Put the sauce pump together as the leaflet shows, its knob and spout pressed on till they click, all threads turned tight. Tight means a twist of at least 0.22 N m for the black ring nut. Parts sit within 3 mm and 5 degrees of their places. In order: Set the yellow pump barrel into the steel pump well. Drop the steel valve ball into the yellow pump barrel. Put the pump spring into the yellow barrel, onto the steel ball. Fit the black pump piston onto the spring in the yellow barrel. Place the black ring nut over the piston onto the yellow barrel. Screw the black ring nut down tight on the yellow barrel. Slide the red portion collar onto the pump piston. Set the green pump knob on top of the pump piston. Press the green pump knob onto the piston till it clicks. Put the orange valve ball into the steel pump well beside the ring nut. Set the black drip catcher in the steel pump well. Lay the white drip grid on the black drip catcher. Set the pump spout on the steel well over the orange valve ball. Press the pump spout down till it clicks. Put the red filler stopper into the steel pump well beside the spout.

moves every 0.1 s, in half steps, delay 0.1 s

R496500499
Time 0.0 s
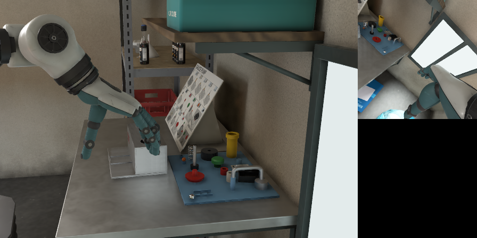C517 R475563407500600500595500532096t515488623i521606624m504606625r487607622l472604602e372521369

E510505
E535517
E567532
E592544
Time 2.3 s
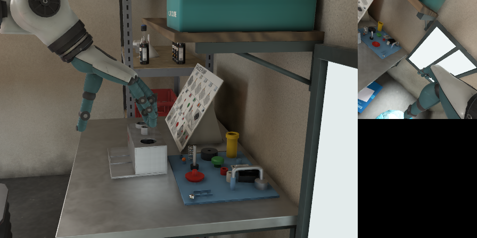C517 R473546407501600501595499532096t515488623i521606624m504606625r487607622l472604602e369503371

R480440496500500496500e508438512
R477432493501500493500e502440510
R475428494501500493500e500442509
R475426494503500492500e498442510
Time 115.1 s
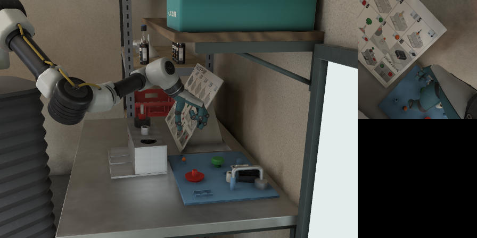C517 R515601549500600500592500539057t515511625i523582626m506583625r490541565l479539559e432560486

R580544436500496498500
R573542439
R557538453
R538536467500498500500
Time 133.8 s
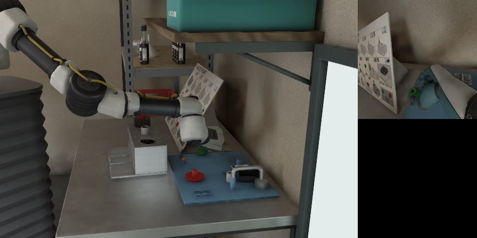C517 R523613555474559577595500532023t515520624i515573625m507544574r490540566l478540559e439557494

R496510509
R496522517
R494526520
R494522518t500505500i500495500
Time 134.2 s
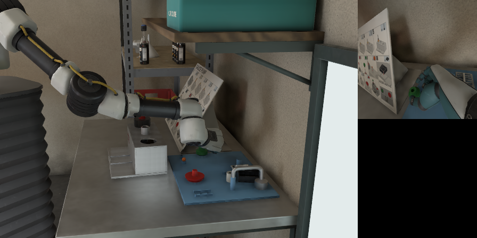C517 R522617557474559577595500532023t515520624i515573625m507544574r490540566l478540559e439559498

R493518516
R491514514i500495500
R494506510t500504500i500495500
R495500503t500503500i500495500
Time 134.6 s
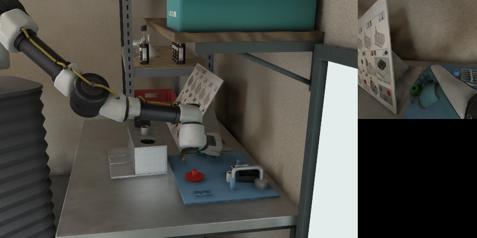C517 R522621560474559577595500532015t515525624i515568625m507544574r490540566l478540559e439560502

R496496501t500503500i500495500
Rt500503500i500494500
Rt500504500i501494500
Rt500501500i500497499
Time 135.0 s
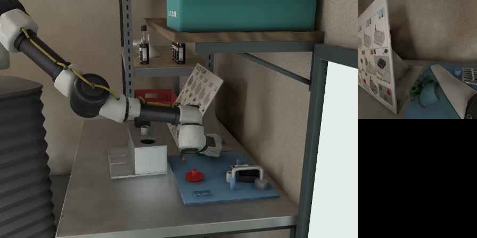C517 R522621560474559577595500532011t515528624i515564626m507544574r490540566l478540559e439560502

Rt500506499i501494498m500500499r500500498l501500499
Rt501510497i502491496m500500497r500500497l501500497
Rt501511497
Rt501512497i502490497m500500497r500500497
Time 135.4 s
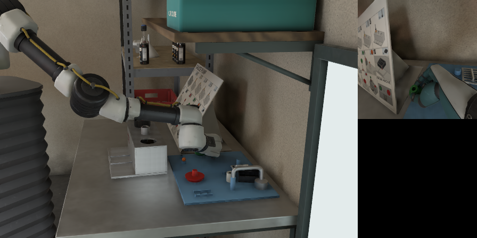C517 R522621560474559576595500532009t515529624i516562625m507544572r490540564l479540557e439560502

Rm500500497r500500497l500500498
R496486499498498498500i501489497m500500497l500500498
R498470498496500499500i501488497m500500497r500500497l500500498
R499462494485500499500m500500497r500500497l500501498
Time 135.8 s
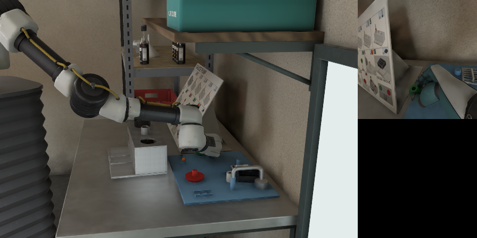C517 R522619560474560576595500533009t515529624i516562625m507544568r490540561l479540555e439560500

R498464490475502497500t501512497m500500497l500501498
R497468486466502495500m500500497r500501497l500501498
R499472486462502496500
R501474485460504494500m500500497l500501498
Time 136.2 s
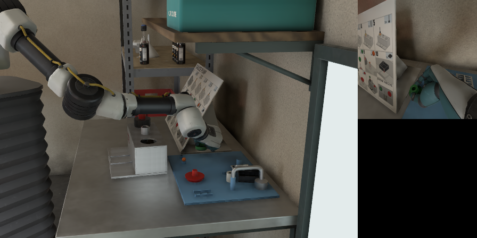C517 R522615557476573564595504532009t515529624i515562626m507544565r490540558l478541553e436559492

R501478484460504494500
R502480481460504494500m500501498r500501499
R502482479460504494500
R502482479459504492500
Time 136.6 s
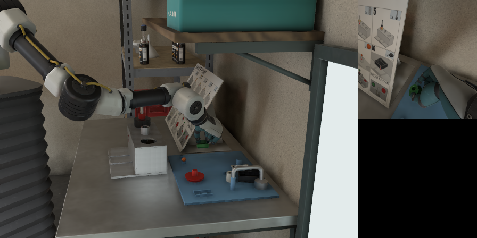C517 R523612552480589542596508527009t515529624i515562626m507545563r490541557l478542551e435559491

R500484480459504492500r499502499
R499488478459504492500
R499492478459504492500
R499494476459504492500
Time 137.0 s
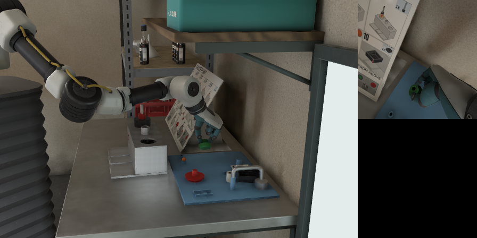C517 R524610547487598516597510522009t515529624i515562626m507545562r490543556l478542551e435562495

R497496476459504492500
R495500477459504492500
R495502478459504490500
R495506478459506490500
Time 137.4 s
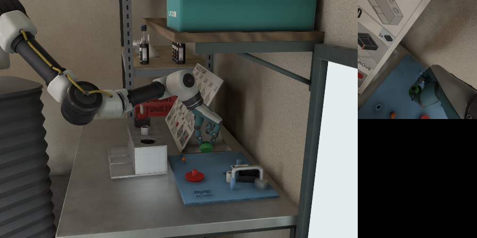C517 R524610541493599488598509516009t515529624i515562626m507545562r490543556l478542551e433568503

R496508480461506490500
R496510480461504490500
R494512481461504488500
R494514481463504488500
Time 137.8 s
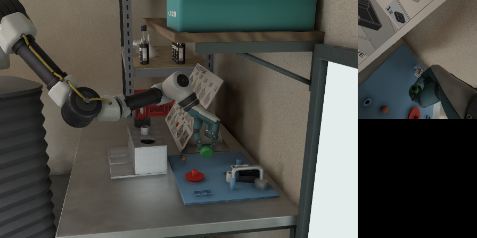C517 R524612535499593462599506511009t515529624i515562626m507545562r490543556l478542551e430573513

R494516483465504489500
R495514487472504492500
R496516493482502494500
R497512497491500498500
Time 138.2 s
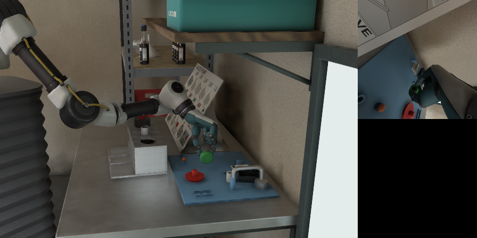C517 R523616531504582442600500507009t515529624i515562626m507545562r490543556l478542551e427576519

hold
R498498500
hold
hold
R498506500500500498500
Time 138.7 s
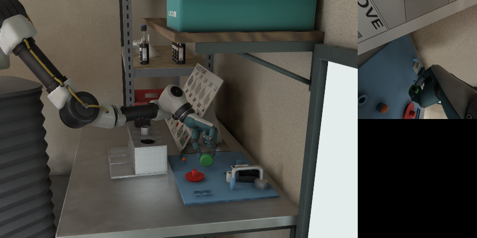C517 R523617531504581441600501507009t515529624i515562626m507545562r490543556l478542551e427576520

R498516500
R496520501
R498514500
R497508505
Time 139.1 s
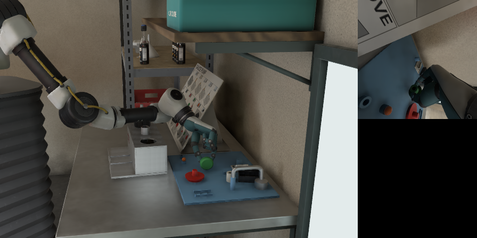C517 R523621531504581441600500507009t515529624i515562626m507545562r490543556l478542551e426576521

R498504509
R496506511
R496506511t501509498i501492498
Rt500503499i500497499
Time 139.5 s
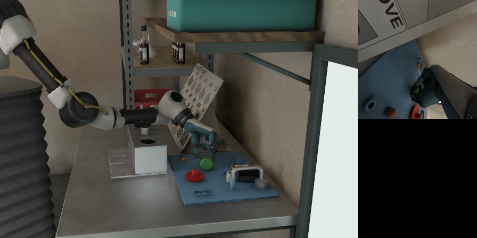C517 R524622533505581441600499507009t515529624i515562626m507545562r490543556l478542551e426576523

Rt500499500i500501500
Rt500497500i500503500
R495508503500500502500t500495500i500505500
Rt500490500i500511500m500499505r500498504l500498504
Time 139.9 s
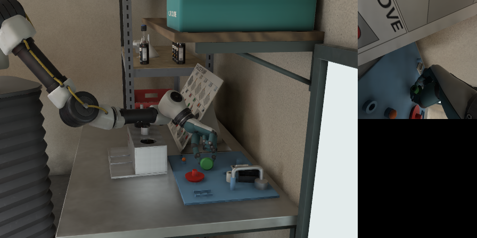C517 R524622533505581441600499507014t515526624i515565626m507545562r490543556l478542551e426576523

Rt500494500i500509500m500499506r500499504l500499503
Ri500505500m499501507r500498507l501498506
Rm499500506l501500503
Rm499500505r500500504l500500503
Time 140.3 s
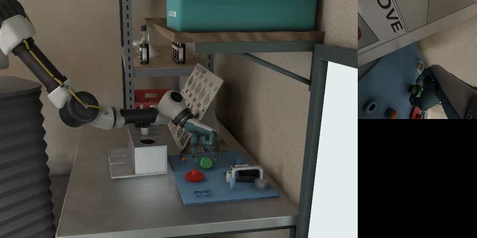C517 R524622533505581442600499507024t515520624i515574626m506545569r490541561l478540556e426576523

Rm500500502r500500502l500500502
Rm500500502r500500502
Rr500500502
Rr500500502l501500501
Rm500500501
hold
R493500508l500499501
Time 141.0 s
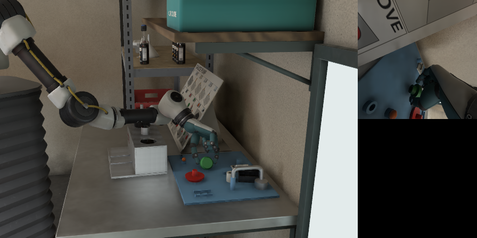C517 R524622533505581442600499507024t515520624i515573626m506544574r490541566l479540559e426576523

R494488511
R496474511504500501500
R500462502512500499500
R498460492523500501500
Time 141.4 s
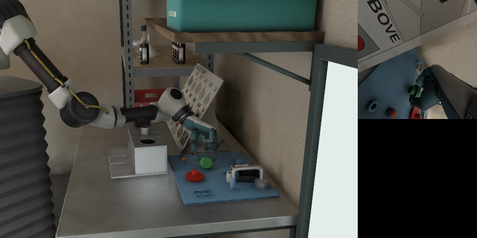C517 R523619535504583444600500507024t515520624i515573626m506544574r490541566l478539560e426576521

R497456486531500502500
R499454484535500501500
R499456486535500503500
R498460490531500501500
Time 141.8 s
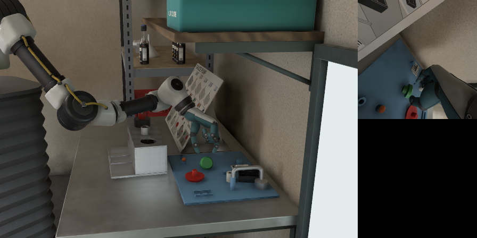C517 R523611533503593465600499507024t515520624i515573626m506544574r490541566l478539560e429572506

R499468494523500501500
R497480497515500501500
R498488498
hold
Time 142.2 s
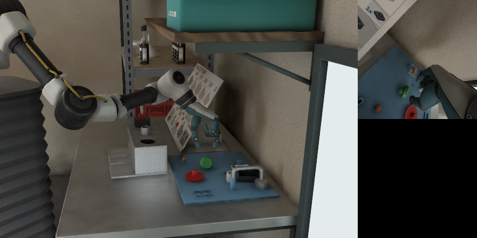C517 R523607532502597476600499507024t515520624i515573626m506544574r490541566l478539560e430568497

hold
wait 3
R500498500
hold
R498498502
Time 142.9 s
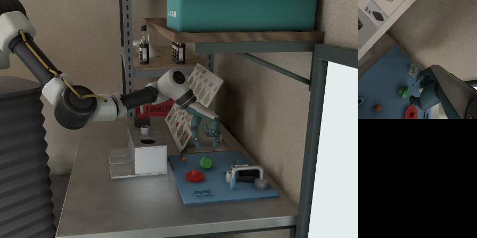C517 R523607532502597476600500507024t515520624i515573626m506544574r490541566l478539560e430568498

hold
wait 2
Rt500497501i500505501m500500505
Rt500487502i502515502m499503522
Rt500476501i505525500m498524543
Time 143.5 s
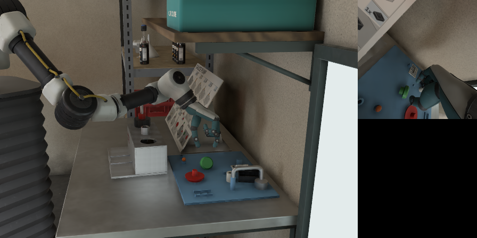C517 R523607532502597476600500507030t515516625i515579627m506543580r490541566l478539560e430568498

Rt500473498i505524498m499549546
Rt500480497i507518497m501558529
Rm502539509
Rm502521500
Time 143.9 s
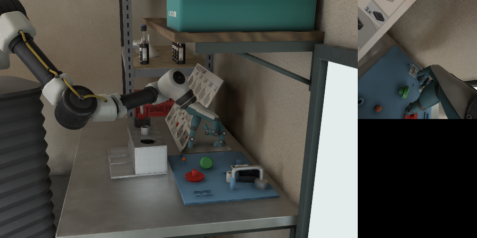C517 R523607532502597476600500507096t515489623i523604625m506599626r490541566l478539560e430568498

hold
R498496498502500500500t500505501i500494500m500493500
R500496490509498502500t500516502i500488501m500489500
R502494481515496503500t500515501i500488500m500489500
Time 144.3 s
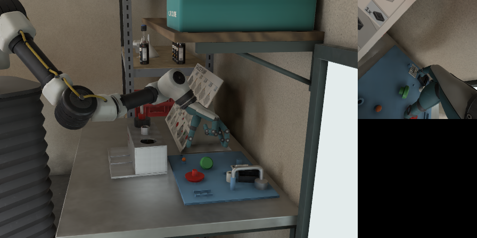C517 R523607532502597477600500507095t515491624i524601626m506601626r490541566l478539560e431567496

R505492474524494505500t500512500i500489500m500488500
R504492472532494505500t500509500i500490500m500488500
R504494472536494507500t500501500i500498500m500498500
R503494475536494507500t500507500i500496500m500498500r500500498l501501498
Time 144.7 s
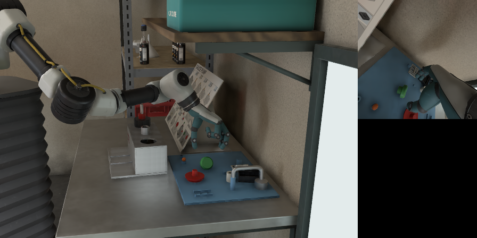C517 R525607527498600497599502512063t515508625i524586626m506586626r490541566l478539560e433553480

R504496479536494507500t500500499i500501500m500499500r500499500l501500500
R502496481536494507500t500505500i500497500m500495500r500500499l500500499
R501498484538494506500t500501500i500497500r500500501l500500501
R501500487538496504500t500504500i500498500m500499500
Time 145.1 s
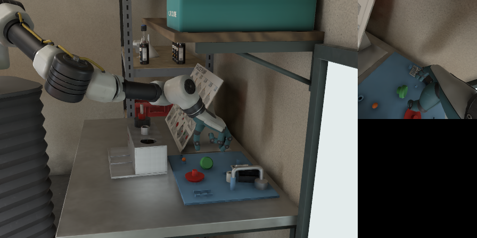C517 R525607524493598519599504517059t515510624i524585626m506584626r490540565l479539559e436536471

R499502488536498505500t500499500i500501500m500499500
R498502490536498505500t500499500i500499500
R496504491534498505500t500499500i500499500
R497504495534498505500
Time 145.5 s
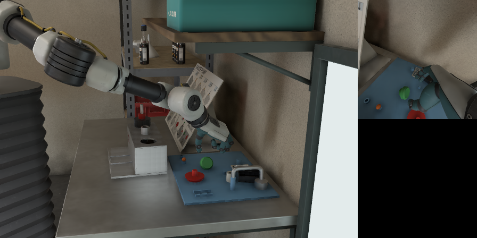C517 R526608522489590543598503519058t515511625i524584626m506583626r490540566l479539560e437532470

R493506495534498505500
R493508497536498505500
R491510498538498504500
R492510500538498504500
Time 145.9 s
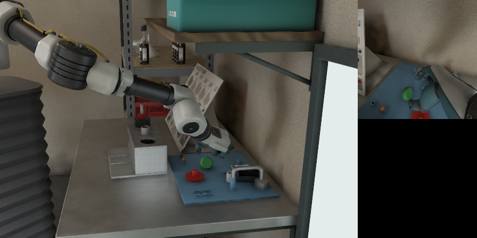C517 R526610521486577563598501521057t515511625i524583626m506583626r490540566l479539560e438538474

R492512502529500504500
R491514508521500504500
R491510508513498501500
hold
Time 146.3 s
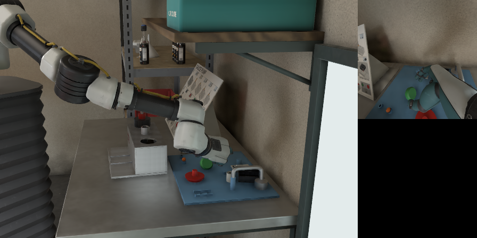C517 R525613522483563576598500521057t515511625i524583626m506583626r490540566l479539560e438546480

hold
R496496501
hold
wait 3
R495494503
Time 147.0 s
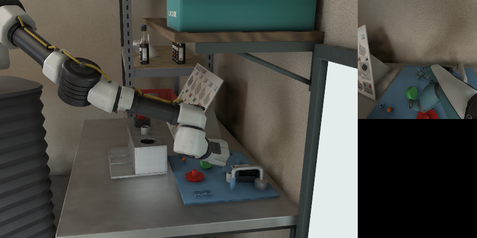C517 R525613522483562577598500522057t515511625i524583626m506583626r490540566l479539560e439547481

R495492503
hold
hold
hold
R494510511500504500500
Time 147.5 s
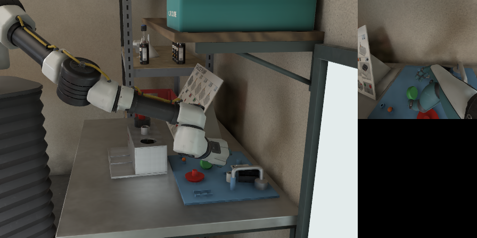C517 R524613522483562577598500522057t515511625i524583626m506583626r490540566l479539560e438546480

R492524522500506500500
R491530524
R494524522500502500500t500505500i500495500m500495500
R494520518
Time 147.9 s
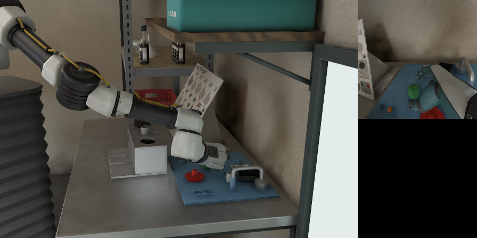C517 R524619526485561577598500519055t515511625i524582626m506582626r490540566l479539560e437550483

R493518516i500495500m500495500
R494510510t500504500i500495500m500494500
Rt500504500i500494500m500494500
Rt500504500i500494500m500494500
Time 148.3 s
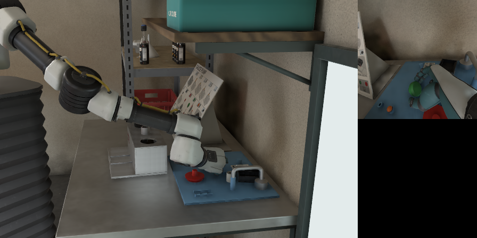C517 R523622528485561577598500519041t515518625i524574626m506574626r490540566l479539560e437553486

Rt500504500i500494500m500494500
Rt500504500i500494500m500494500
Rt499500500i500497500m500499500
Rt500511498i499495499m500495498r500500499l500500499
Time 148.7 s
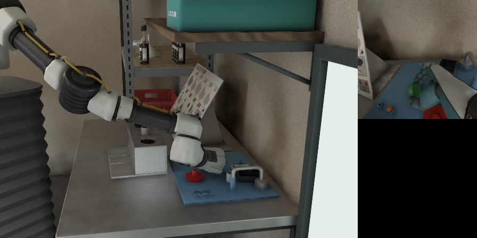C517 R523622528485561577598500519038t515518625i524570626m506571626r490540566l479539560e437553486

Rt501523495i499491497m500491496r500500497l500500497
Rt503531491i498487496m499486495l501500497
Rm499487495r500500497
Rt503530491i498485496m499485495r500500497l501501498
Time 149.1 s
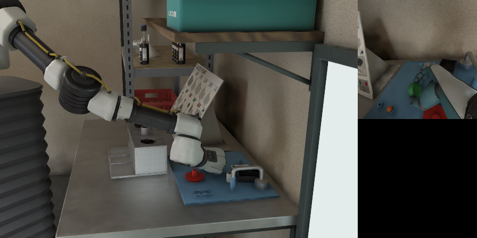C517 R523622528485561577598500519034t515521624i523569625m506570625r490540563l479539557e437553486

R497484503l501501498
R498466502r500500497l500500498
R503448512493500495500r500500497l500500498
R508438527482498492500
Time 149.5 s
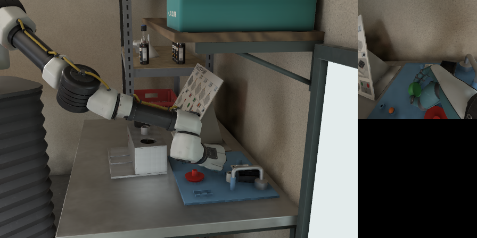C517 R524616529486564575598499519034t515521624i523569625m506570626r490540560l479540554e437549481

R507440541473496489500r500501497l500501498
R506448546473496487500
R504458546473498487500
R499464543476500491500r500501498l500501498
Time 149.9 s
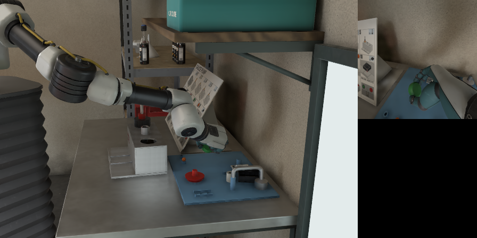C517 R525608536489577563597495522034t515521624i523569625m506570626r490541557l478541552e436542474

R493468544478500492500
R491472545478502494500
R481472547476502493500r499502499
R471468553474504493500
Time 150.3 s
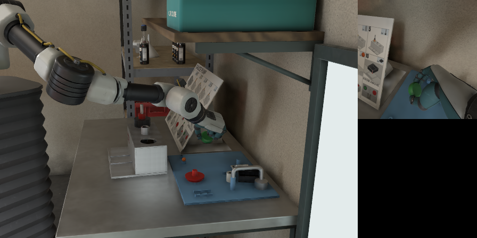C517 R523602546494587548597494523034t515521624i523569625m506570626r490543556l478542551e434545475

R459466558472504494500
R444460563472504492500
R426456563469500490500
R416450555471496488500
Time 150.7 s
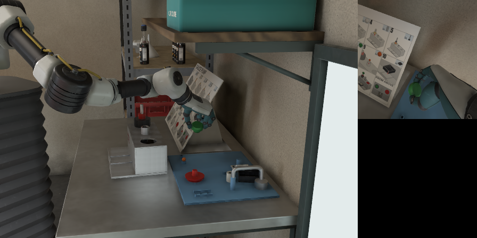C517 R513596556499595532597493522034t515521624i523569625m506570626r489543555l478542551e432552477

R412448550473490487500
R409448542473484489500
R406446539474480491500
R405446533474478491500
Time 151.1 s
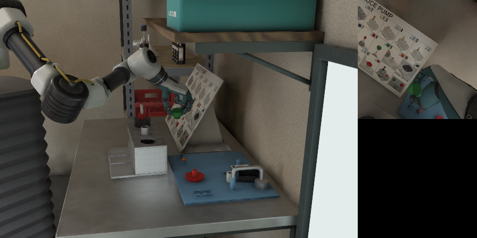C517 R495586564506599514594490532034t515521624i524569625m506570626r489543555l478542551e428559481

R405448533474476493500t501529491
R406450530474474495500
R406452530476474495500
R422466525479478496500
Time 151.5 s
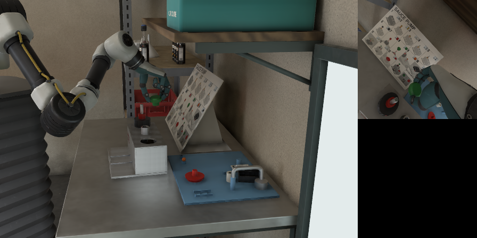C517 R474574569511599498586491550034t515521624i524569625m506570626r489543555l478542551e420576499

R441482519484482499500
R466498512490488500500
R487508505
R496512501
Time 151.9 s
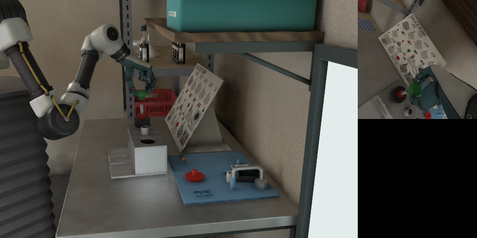C517 R468574570512599493583494556034t515521624i524569625m506570626r489543555l478542551e412584514

R500508500
R498502502
R497500505
hold
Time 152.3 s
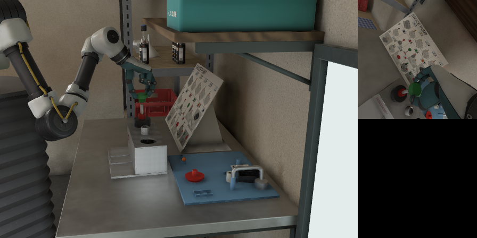C517 R469576570512599493583494556034t515521624i524569625m506570626r489543555l478542551e411584513

hold
hold
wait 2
R498498502
R498500502
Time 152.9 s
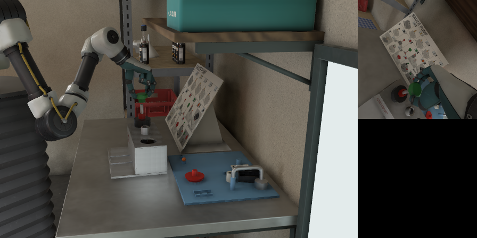C517 R469576570512599493583494556034t515521624i524569625m506570626r489543555l478542551e411584513

hold
R498498502
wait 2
R498500502498500502500
R497504505499500506500
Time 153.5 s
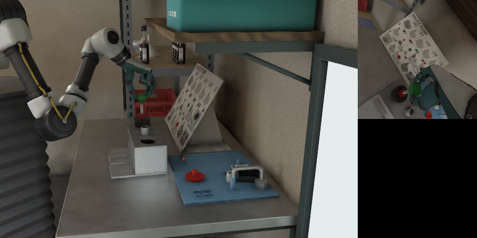C517 R469576570511599493583495556034t515521624i524569625m506570626r489543555l478542551e411584513

R497508505
R498510502
R497512503
R497510503
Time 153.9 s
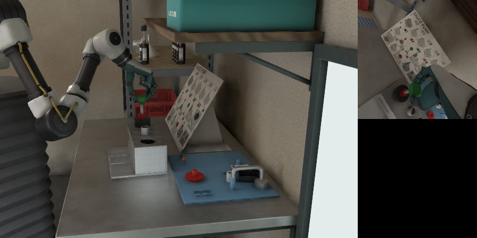C517 R469579570509599493583497556034t515521624i524569625m506570626r489543555l478542551e410584512

R497506503
hold
hold
hold
